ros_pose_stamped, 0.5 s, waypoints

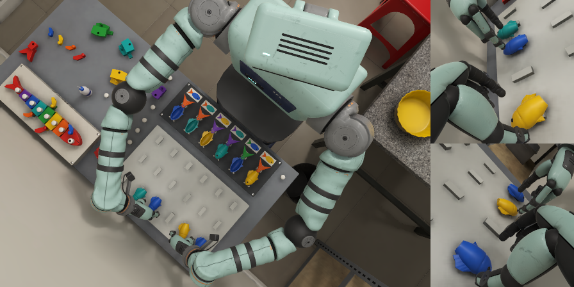R 613 -36 861, -3 1 -100, -1 100 1, 32, tips 13 8 104, 12 70 106, 6 37 62. L 612 110 858, -3 0 -100, -39 92 1, 32, tips 13 -8 105, 13 -70 105, 5 -37 62. Base. Camera 368 40 1838, -7 -6 -100, -66 75 0
right_pose: {position: {x: 0.6133, y: -0.0357, z: 0.8608}, orientation: {x: 0.005, y: -1.000, z: -0.006, w: 0.016}}
right_gripper: {position: 0.0325}
right_thumb: {thumb_x: 0.0127, thumb_y: 0.0083, thumb_z: 0.1045}
right_index: {index_x: 0.0125, index_y: 0.0699, index_z: 0.1057}
right_middle: {middle_x: 0.0055, middle_y: 0.0369, middle_z: 0.0622}
left_pose: {position: {x: 0.6118, y: 0.1103, z: 0.8585}, orientation: {x: 0.198, y: -0.980, z: -0.002, w: 0.016}}
left_gripper: {position: 0.0324}
left_thumb: {thumb_x: 0.0129, thumb_y: -0.0084, thumb_z: 0.1048}
left_index: {index_x: 0.0130, index_y: -0.0700, index_z: 0.1055}
left_middle: {middle_x: 0.0054, middle_y: -0.0367, middle_z: 0.0621}
base: {forward: 0.0000, left: 0.0000, turn_left: 0.000}

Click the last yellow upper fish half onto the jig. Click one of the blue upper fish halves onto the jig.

right_pose: {position: {x: 0.6197, y: -0.0360, z: 0.8537}, orientation: {x: 0.005, y: -1.000, z: -0.003, w: 0.008}}
right_thumb: {thumb_x: 0.0128, thumb_y: 0.0082, thumb_z: 0.1046}
right_index: {index_x: 0.0124, index_y: 0.0698, index_z: 0.1057}
right_middle: {middle_x: 0.0055, middle_y: 0.0374, middle_z: 0.0617}
left_pose: {position: {x: 0.6175, y: 0.1094, z: 0.8517}, orientation: {x: 0.207, y: -0.978, z: -0.001, w: 0.010}}
left_gripper: {position: 0.0322}
left_thumb: {thumb_x: 0.0132, thumb_y: -0.0083, thumb_z: 0.1047}
left_index: {index_x: 0.0130, index_y: -0.0705, index_z: 0.1051}
left_middle: {middle_x: 0.0054, middle_y: -0.0367, middle_z: 0.0614}
